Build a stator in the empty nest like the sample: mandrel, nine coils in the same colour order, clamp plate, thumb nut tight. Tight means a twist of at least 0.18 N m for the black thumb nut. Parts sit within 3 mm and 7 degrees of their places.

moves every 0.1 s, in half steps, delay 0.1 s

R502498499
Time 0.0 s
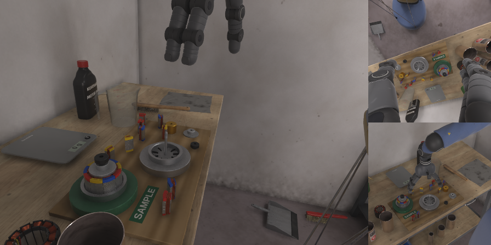C526 R513511352500600500442500419152t500408677i515590678m485590678e577390439

B500500505
B501500518
B502500535
B502500550
B503499562
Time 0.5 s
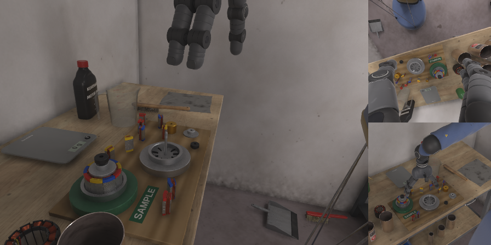C526 R513511342500600499448499415152t500408677i515590678m485590678e572390435

B503499568
B503500567
B503500562
B503500552
B502500537
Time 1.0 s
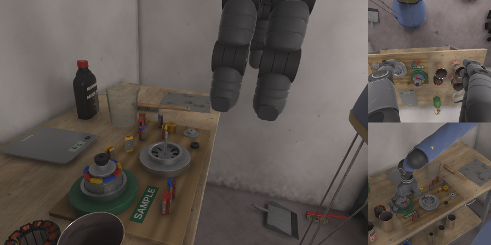C526 R520511309500600500469500405152t500408677i515590678m485590678e557390413

B501500518
hold
hold
hold
hold
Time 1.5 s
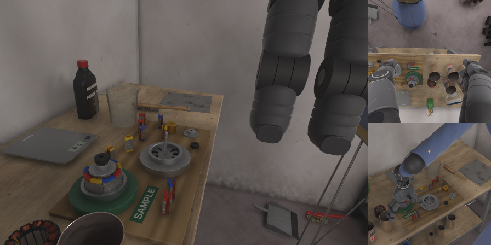C526 R523511303500600500474500403152t500408677i515590678m485590678e553390406

hold
R496508521500490500500t500506500i500494500m500494500
R492518545500480500500t500512500i500488500m500488500
R489526564500474500500t500511500i500489500m500489500
R487530574500468500500t500509499i500490499m500490499e497498552
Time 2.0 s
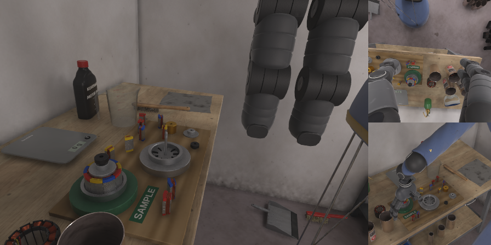C526 R521514309500600500483500401141t500417677i515581679m485581679e552390410

R486530576500466500500t500507499i500489499m500489499e500496555
R487530574500468500500t500506500i500489500m500489500e499500555
R486532572500468500500t500506500i500488500m500488500e497502552
R485532575500468500500t500507500i500487500m500487500
R485530575500468500500t500508500i500488500m500488500
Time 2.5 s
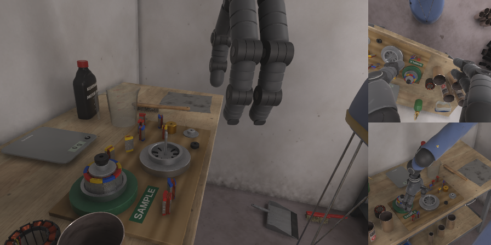C526 R517523329500600499514499401114t500428677i515564678m485564678e552390425

R485530575503466501500t500508500i500488500m500488500
R484530573503466501500t500509500i500488500m500488500e504502542
R486532572500468500500t500509500i500488500m500488500e504502542
R486532572500468500500t500510500i500488500m500488500
R484532573500468500500t500510500i500488500m500488500
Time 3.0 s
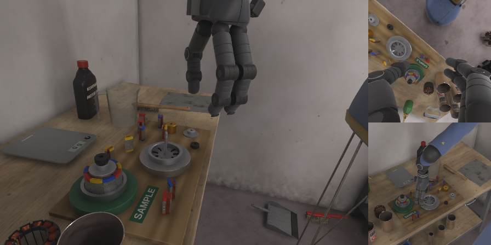C526 R512532350500600499543499410082t500441677i515546678m485546678e553390438

R486532572500468500500t500510500i500495500m500495500
R484530573501468502500t500511500i500495500m500495500e504506538
R484530573503468501500t500512500e506504532
R485530570502466499500t500503500i500499500m500499500e504508533
R485532570500466500500t500506499i500493499m500493499e502510539
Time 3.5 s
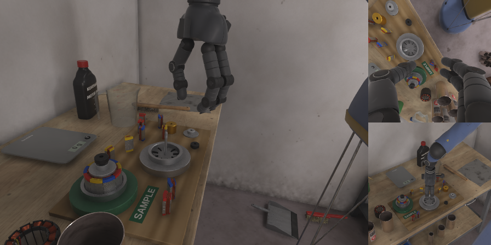C526 R508541370500600500568499427056t500458677i515536678m485536678e554392450

R484532573501468502500t500504500i500499500m500499500e502510539
R484532573501468502500t500507499i500496499m500496499e502512539
R486532572501468502500t500514497i500491498m500491498e495528553
R486530572500468500500t500501500i500502500m500502500e486550576
R484530573500468500500e483564589
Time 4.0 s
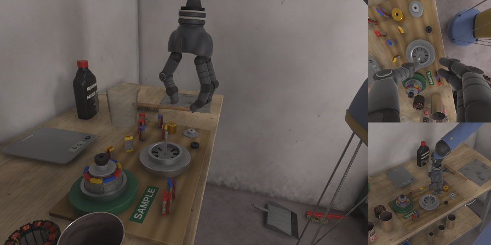C526 R503550390500600499587500451038t500468675i515529677m485529677e555395461

R484532573500466500500e488562580
R485532570503466501500e492560576
R485530570503468501500e496556570
R484530571501468502500e501562574
R484530571501468502500e502574582
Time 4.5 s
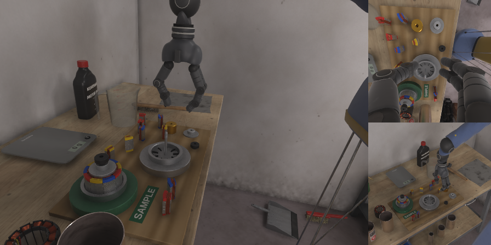C526 R499559410500600500598500479049t500463676i515535678m485535678e553410483

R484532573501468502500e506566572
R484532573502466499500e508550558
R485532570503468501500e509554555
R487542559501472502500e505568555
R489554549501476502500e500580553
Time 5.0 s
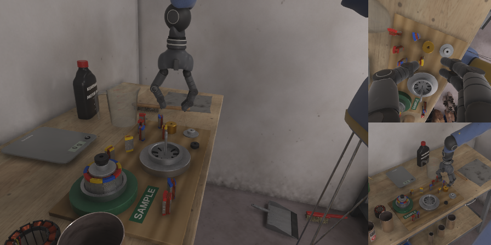C526 R494568430500600500600500509050t500463676i515535678m485535678e555425501

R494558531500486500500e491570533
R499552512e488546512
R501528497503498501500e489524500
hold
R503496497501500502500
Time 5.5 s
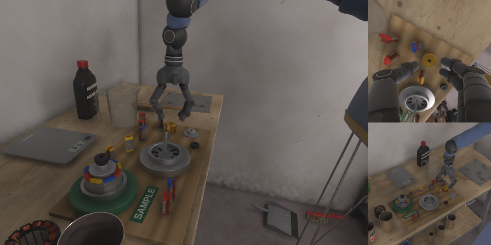C526 R493580436500600500598500519050t500463676i515535678m485535678e554439508

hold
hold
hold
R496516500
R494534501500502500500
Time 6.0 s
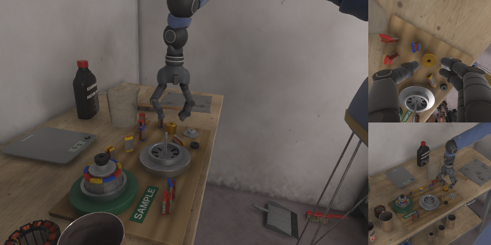C526 R493581436500600500598500518050t500463676i515535678m485535678e554439508

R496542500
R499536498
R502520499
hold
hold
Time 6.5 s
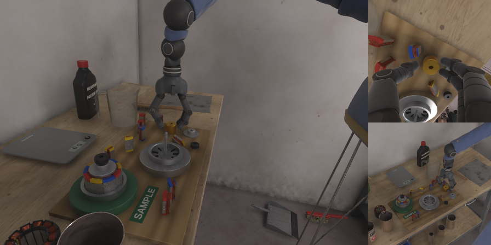C526 R492589436500600500598500517050t500463676i515535678m485535678e551446508

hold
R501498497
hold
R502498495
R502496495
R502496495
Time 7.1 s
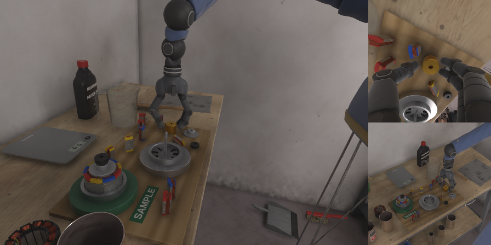C526 R492589436500600500598500517050t500463676i515535678m485535678e551446508

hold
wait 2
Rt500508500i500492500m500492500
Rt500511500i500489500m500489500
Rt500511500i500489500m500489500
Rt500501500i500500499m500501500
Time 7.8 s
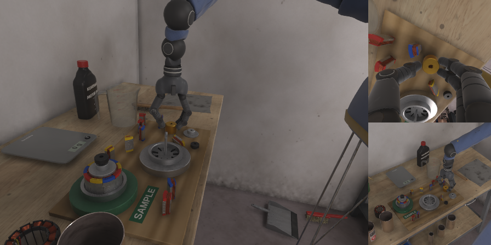C526 R492589436500600500598500517035t500471676i515529678m485528678e551446508

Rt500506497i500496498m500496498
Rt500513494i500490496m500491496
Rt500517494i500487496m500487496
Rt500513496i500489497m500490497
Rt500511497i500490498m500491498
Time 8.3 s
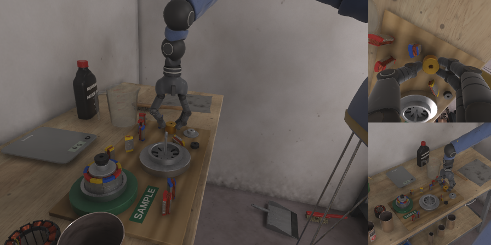C526 R492589436500600500598500517033t500473675i515528677m485527677e551446508

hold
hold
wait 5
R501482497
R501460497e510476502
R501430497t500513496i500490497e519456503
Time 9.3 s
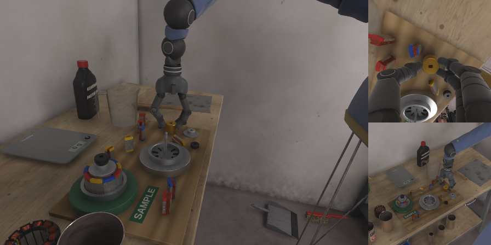C526 R492588436500600500598500517033t500472676i515528678m485527677e551445508

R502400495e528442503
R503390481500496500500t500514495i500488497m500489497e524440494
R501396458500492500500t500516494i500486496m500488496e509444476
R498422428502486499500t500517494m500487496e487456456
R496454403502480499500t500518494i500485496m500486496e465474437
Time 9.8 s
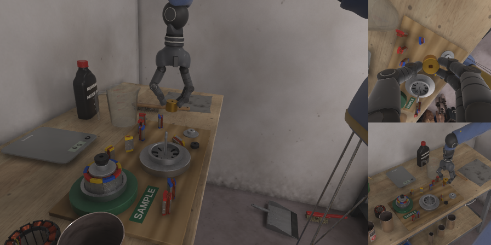C526 R492564430499600499598501521032t500473676i515528678m485527677e557430507

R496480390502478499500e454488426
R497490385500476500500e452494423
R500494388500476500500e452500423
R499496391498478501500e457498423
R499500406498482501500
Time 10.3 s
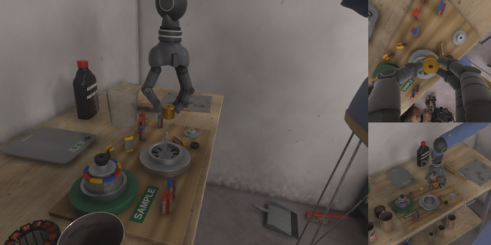C526 R491560402500600500591500541032t500473676i515528678m485527677e545426487

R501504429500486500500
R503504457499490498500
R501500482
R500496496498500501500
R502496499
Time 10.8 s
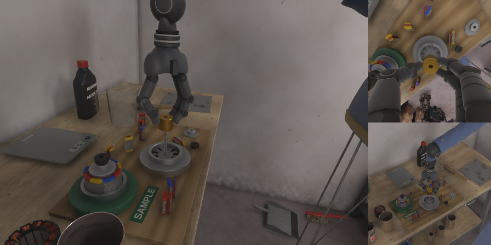C526 R491562389500600500587500550032t500473676i515528678m485527677e539426474

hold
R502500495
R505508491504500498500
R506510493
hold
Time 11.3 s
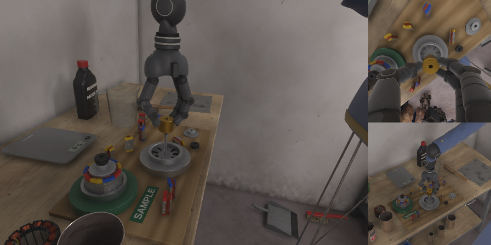C526 R491563388501600501587499549032t500473676i515528678m485527677e538427474

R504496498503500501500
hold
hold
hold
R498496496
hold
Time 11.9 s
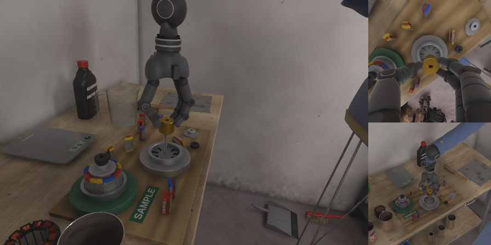C526 R491564388500600502587499549032t500473676i515528678m485527677e537427472

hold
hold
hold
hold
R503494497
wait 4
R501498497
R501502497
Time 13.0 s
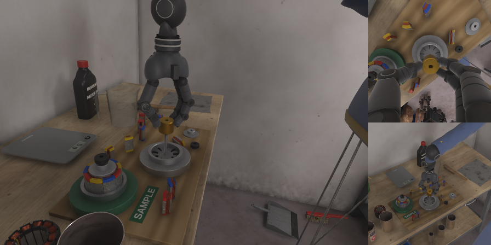C526 R491564388500600502587499549032t500473676i515528678m485527677e537427472

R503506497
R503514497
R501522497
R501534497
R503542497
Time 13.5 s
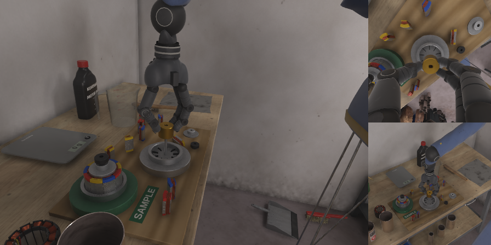C526 R491568388500600502587499549032t500473676i515528678m485527677e536430472

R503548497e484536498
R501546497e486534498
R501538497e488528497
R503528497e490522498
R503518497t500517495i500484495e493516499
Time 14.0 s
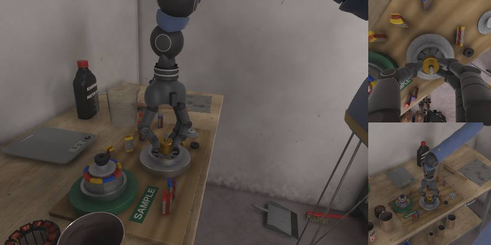C526 R491581388501600502587498549032t500473676i515528678m485527677e532438471

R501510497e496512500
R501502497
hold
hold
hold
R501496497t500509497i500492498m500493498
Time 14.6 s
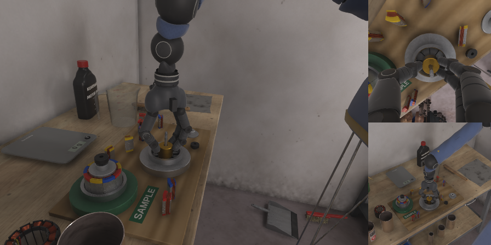C526 R491584388500600502587499549032t500473676i515528678m485527677e531440470

Rt500500499i500499500m500499500
Rt500498500i500501500m500501500
R501492497t500498500i500503500m500503500
R501472497t500497500i500504500m500504500
R502446495498498501500t500497500
R503420483498482501500t500497500i500501500
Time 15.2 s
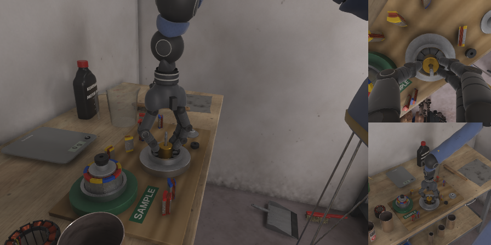C526 R491581388500600502587499549038t500470676i515531678m485530678e532438471

R507410466500462500500t500498500e520436480
R507432442500432500500m500501500e508440450
R509466422499408498500e497458429
R507490413499398498500e490470419
R507498413499396498500e489476417
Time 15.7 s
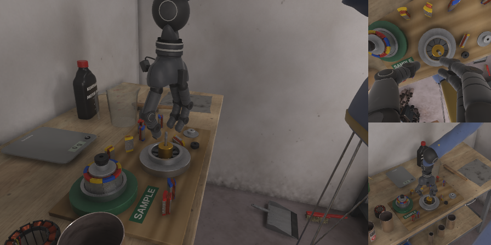C526 R492564377499600501555500583043t500467676i515532678m485532678e535424462

R508498415497396499500e492476414
R512498414497396499500
R510496414498396501500
R511504416498398501500
R508526424498408501500
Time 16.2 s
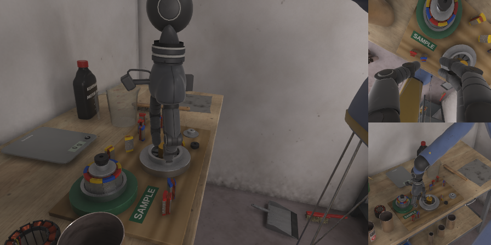C526 R494564355500600500464500593044t500466676i515532678m485532678e534416438

R506548436500424500500e488516420
R505558463500454500500
R502550484498482501500e477544488
R502528499498496501500e479538512
Re489520509
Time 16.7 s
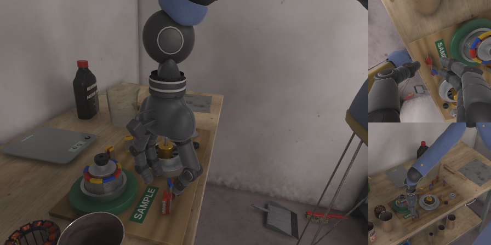C526 R495576341500600500420500560044t500466676i515532678m485532678e531420421

hold
hold
R504514494t500504500i500495500m500496500
R504530494m500495500
R502536495t500504500e479546507
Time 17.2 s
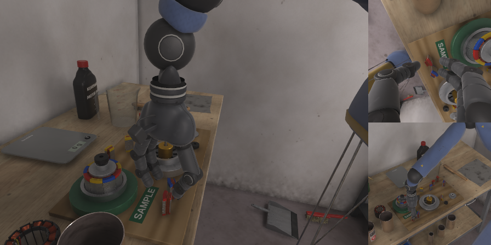C526 R496578341500600500419500559042t500467676i515531678m485532678e529423422

R501530497t500504499i500496499m500497499e476556520
R502518499t500501500i500499500m500499500e483540516
Rt500504499i500496499m500496499
Rt500499500i500501500m500501500
Ri500501500m500500501
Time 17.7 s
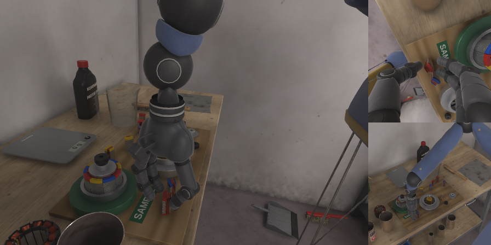C526 R496585341500600500420500559032t500472676i515526678m485527678e526432424

Rt500502501i500497501m500498501
Rm500496501
Ri500495500m500495500
Rt500505500i500495500m500494500
Rt500501500i500498500m500499500
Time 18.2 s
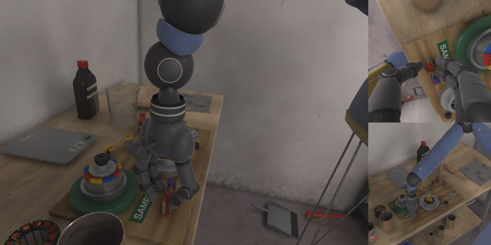C526 R496585341500600500420500559026t500475677i515523679m485523678e526432424

Rt500504499i500496499m500497499
Rt500506498i500495498m500495498
Rt500505498i500496498m500496498
Rt500503499i500498499m500496499
Rm500495499
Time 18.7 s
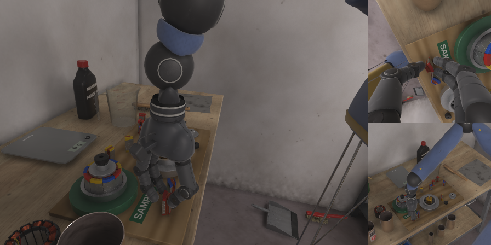C526 R496585341500600500420500559018t500478676i515517677m485521678e526432424

hold
Rt500503499
Ri500499500
hold
R502494499t500504499
R502470499
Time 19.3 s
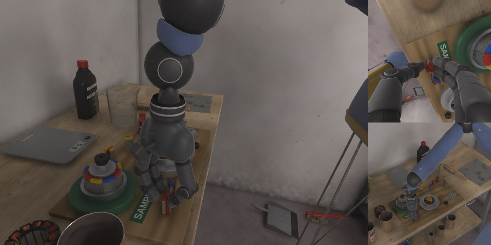C526 R496585341500600500420500559018t500478676i515516677m485521678e526432424

R503440501500504500500i500499500m500494498
R504412509500524500500t500504499
R505400520500546500500t500505499i500499500m500493498
R506424537502574499500t500506498i500498499
R506460548502594499500m500492498
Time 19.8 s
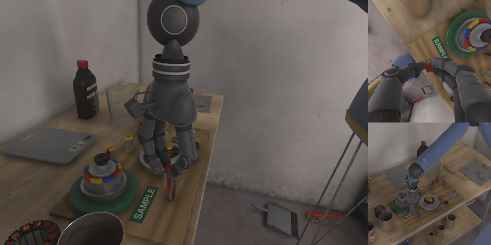C526 R496566344500600499436500577017t500479676i515515676m485521678e530422431

R506488552502604499500i500498500e495528566
R505496550502606499500i500499500e496530563
R507498550502606499500t500504499i500500501m500492497e496534563
R509498549502606499500t500503499i500501501m500493498e496536565
R510498551502606499500i500502501m500494498e500534564
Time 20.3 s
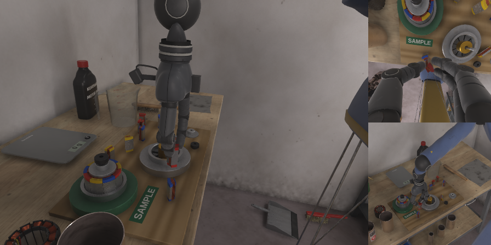C526 R497563358500600500525500597016t500479676i515513676m485521679e530427449

R508498551502606499500t500502499
R507498550502606499500i500502500m500495498
R507498550502608499500
R505498550502606499500e509530559
R507498550502606499500t500505499i500498500m500493498e512528560
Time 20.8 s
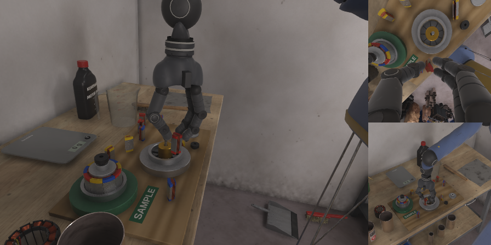C526 R499563373501600499595499532018t500478676i515516677m485521678e531437467

R507496550500606500500t500507498i500497499m500492497e514532560
R507498550500606500500e516532561
R508502547502596499500m500493498e516516545
R507504534502578499500t500504499i500501500e516490526
R504506523502552499500t500503499i500501501m500494498e511488515
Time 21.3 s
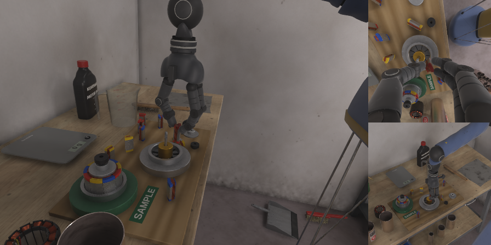C526 R500564386501600499583499444015t500479676i515513676m485521678e535443482

R503502507502526499500i500502501e505494506
R503500501t500502499m500495498
R501498497500500500500
Ri500501500
R504498498500498500500t500504499m500494498
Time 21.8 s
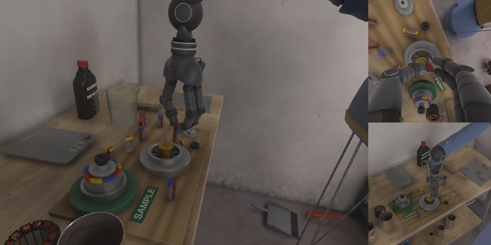C526 R501565388501600499572499431017t500478676i515515677m485521678e537441484

R505500498504494500500t500505499i500499500
R505508498504492500500t500506498m500493498
R503518497t500505498
R503526497t500504499m500494499
R501528497t500503499i500501500m500495498
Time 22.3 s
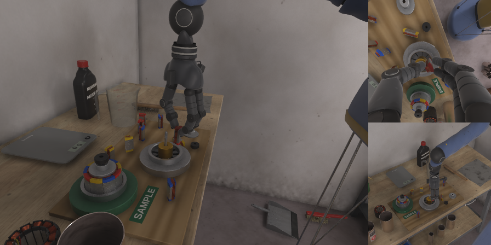C526 R501568388501600501575500433016t500479676i515514677m485521678e536441482

R501524497t500502499m500495498
R500520496t500501499i500502500
R500516496m500496499
R500514496t500504499i500499500m500495499
R499514498t500507498i500497499m500493498
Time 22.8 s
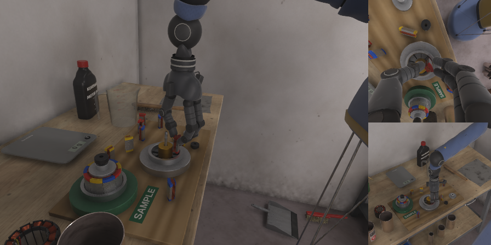C526 R501575388501600501575500433018t500478676i515516677m485521678e534446482

R499514498t500508498m500492498e496508495
R501512497t500506498
R503512497t500504499m500493498
R503510497t500502499i500501501m500494498
Ri500502501
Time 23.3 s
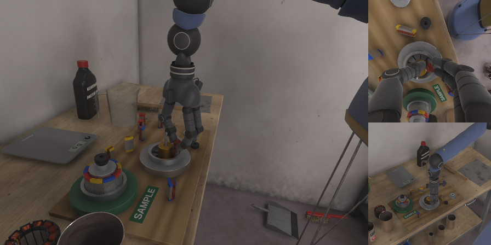C526 R501579388501600501575500433015t500479676i515513676m485521679e533448481

Rt500501500i500503501m500495499
hold
Ri500501500m500495498
Rm500497499
R502500499t500501500i500499500m500500499
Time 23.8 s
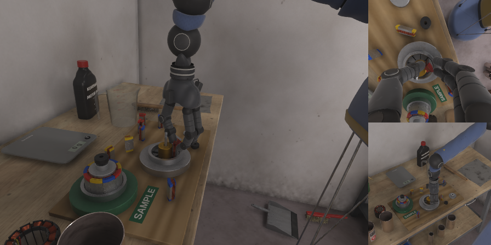C526 R501579388501600501575500433018t500478677i515516677m485520678e533449481

Rt500499500i500501500m500502500
Rt500497500i500502500m500503500
R501490497t500496500i500504500m500504500
R501466497t500493500i500509500m500506500
R496446511500512500500i500509501m500504500
R485442544500538500500t500498500
